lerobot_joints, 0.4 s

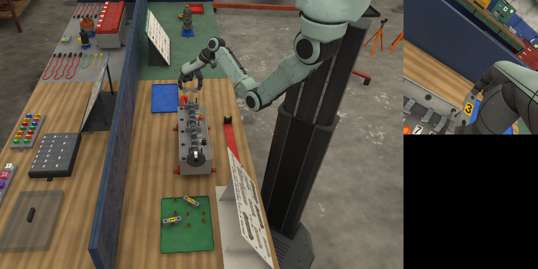R joints 110 26 91 30 -93 -46, -18 -592 275, 1 0 -100, 56 -83 1, 47, tips 19 12 149, 19 102 150, 8 54 76, -13 51 68. Torso joints 838. Base. Camera 1145 248 1247, -62 -41 -67, -56 83 2
{"j1.pos": 110.3, "j2.pos": 26.0, "j3.pos": 91.0, "j4.pos": 29.8, "j5.pos": -92.9, "j6.pos": -46.3, "grip.pos": 40, "thumb_x.pos": 19.4, "thumb_y.pos": 12.0, "thumb_z.pos": 148.9, "index_x.pos": 18.9, "index_y.pos": 102.0, "index_z.pos": 149.8, "middle_x.pos": 7.8, "middle_y.pos": 53.6, "middle_z.pos": 76.2, "ring_x.pos": -13.3, "ring_y.pos": 51.3, "ring_z.pos": 67.6, "t1.pos": 837.8, "forward.pos": 0.0, "left.pos": 0.0, "turn_left.pos": 0.0}

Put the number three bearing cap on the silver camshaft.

{"j1.pos": 112.0, "j2.pos": 27.0, "j3.pos": 82.1, "j4.pos": 31.4, "j5.pos": -88.7, "j6.pos": -55.0, "grip.pos": 27, "thumb_x.pos": 22.4, "thumb_y.pos": 52.1, "thumb_z.pos": 140.9, "index_x.pos": 23.7, "index_y.pos": 62.1, "index_z.pos": 142.0, "middle_x.pos": 7.8, "middle_y.pos": 53.6, "middle_z.pos": 76.1, "ring_x.pos": -13.3, "ring_y.pos": 51.4, "ring_z.pos": 67.5, "t1.pos": 837.9, "forward.pos": -0.1, "left.pos": 0.0, "turn_left.pos": 0.0}
